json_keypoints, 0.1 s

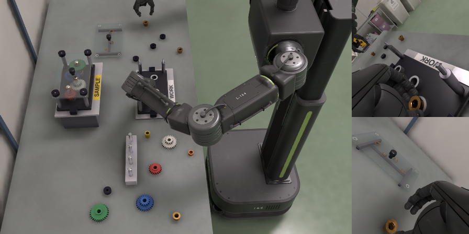R 513 -400 67, 0 0 -100, 100 0 0, 35, tips 13 15 105, 20 63 106, 5 63 105, -9 33 56, -18 33 50. L 500 67 49, 0 0 -100, 28 96 0, 19, tips 12 -22 104, 20 -54 105, 5 -54 105, -9 -35 47, -18 -35 42. Base. Camera 457 1000 1173, -3 -60 -80, -100 5 0
{"right": {"points": [513.1, -399.6, 187.4, 485.2, -399.5, 67.5, 540.5, -399.6, 67.3], "thumb": [12.7, 15.1, 104.8], "index": [19.6, 62.8, 105.5], "middle": [5.3, 63.2, 105.3], "ring": [-8.5, 33.5, 55.8], "little": [-17.7, 32.6, 50.3]}, "left": {"points": [500.3, 66.5, 168.9, 506.0, 85.5, 48.9, 494.9, 47.7, 48.8], "thumb": [12.2, -21.9, 104.4], "index": [19.7, -54.1, 105.0], "middle": [4.6, -53.7, 105.1], "ring": [-8.8, -35.2, 47.2], "little": [-18.3, -35.1, 42.5]}, "base": [0.0, 0.0, 0.000]}

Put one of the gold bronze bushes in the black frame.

{"right": {"points": [512.9, -399.4, 187.5, 485.0, -399.4, 67.6, 540.5, -399.5, 67.5], "thumb": [12.8, 14.6, 104.7], "index": [19.6, 63.0, 105.6], "middle": [5.3, 63.3, 105.4], "ring": [-8.6, 33.5, 56.0], "little": [-18.2, 32.3, 50.3]}, "left": {"points": [500.5, 66.7, 174.2, 506.6, 87.1, 54.3, 494.6, 46.5, 54.2], "thumb": [12.2, -20.9, 104.4], "index": [19.7, -57.1, 105.0], "middle": [4.6, -56.7, 105.1], "ring": [-9.0, -35.3, 47.2], "little": [-17.8, -34.6, 42.7]}, "base": [0.0, -0.1, 0.000]}
